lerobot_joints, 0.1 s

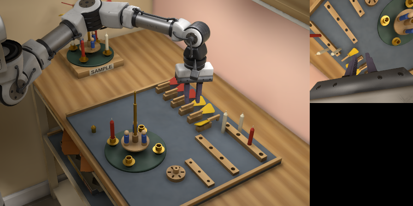R joints -27 104 90 87 -108 -87 52, 766 -188 154, -4 -8 -100, -92 39 0, 25. Torso joints 661. Base. Camera 69 -1061 973, 43 67 -60, 85 -52 2
{"j1.pos": -26.9, "j2.pos": 103.7, "j3.pos": 90.4, "j4.pos": 87.5, "j5.pos": -107.9, "j6.pos": -87.3, "j7.pos": 52.4, "grip.pos": 23, "t1.pos": 661.2, "forward.pos": 0.0, "left.pos": 0.0, "turn_left.pos": 0.0}

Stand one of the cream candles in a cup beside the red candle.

{"j1.pos": -18.3, "j2.pos": 103.1, "j3.pos": 93.0, "j4.pos": 74.5, "j5.pos": -105.9, "j6.pos": -88.7, "j7.pos": 55.9, "grip.pos": 23, "t1.pos": 661.5, "forward.pos": -0.2, "left.pos": 0.0, "turn_left.pos": 0.0}
